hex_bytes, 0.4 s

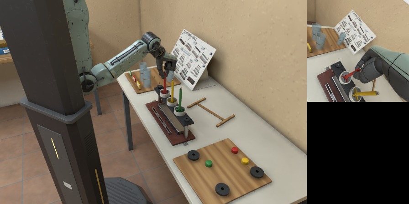R 49 656 1175, 0 100 0, 66 0 75, 0, tips 20 43 148, 22 69 150, 8 54 75, -13 51 68. Base. Camera 898, -1 58 82, 100 2 0

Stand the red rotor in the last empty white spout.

7FF80182D800800800FE17EA7688287EA89A831800800800800800800800800800
